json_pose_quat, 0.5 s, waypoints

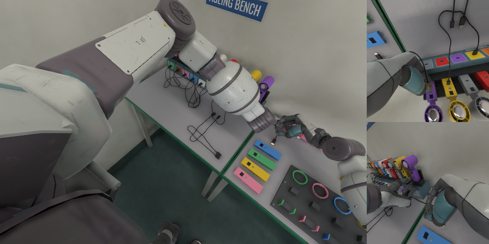R 687 -106 108, -7 70 -71, 99 10 0, 0, tips 23 46 133, 28 62 135, 9 56 79. L 773 26 129, 98 19 -3, 0 17 99, 0, tips 22 -46 153, 25 -68 155, 9 -56 78. Base. Camera 108 39 743, 48 31 -82, 54 -84 0
{"right": {"position": [0.687, -0.106, 0.108], "rotation": [0.284, -0.618, -0.687, -0.256], "gripper": 0.000, "thumb": [0.023, 0.046, 0.133], "index": [0.028, 0.062, 0.135], "middle": [0.009, 0.056, 0.079]}, "left": {"position": [0.773, 0.026, 0.129], "rotation": [0.488, 0.410, 0.589, 0.497], "gripper": 0.000, "thumb": [0.022, -0.046, 0.153], "index": [0.025, -0.068, 0.155], "middle": [0.009, -0.056, 0.078]}, "base": [0.000, 0.000, 0.000]}

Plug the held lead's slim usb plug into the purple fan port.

{"right": {"thumb": [0.025, 0.056, 0.128], "index": [0.030, 0.053, 0.130], "middle": [0.009, 0.054, 0.080]}, "left": {"position": [0.774, 0.027, 0.131], "rotation": [0.482, 0.419, 0.600, 0.483], "thumb": [0.024, -0.063, 0.148], "index": [0.027, -0.052, 0.149], "middle": [0.009, -0.055, 0.079]}}
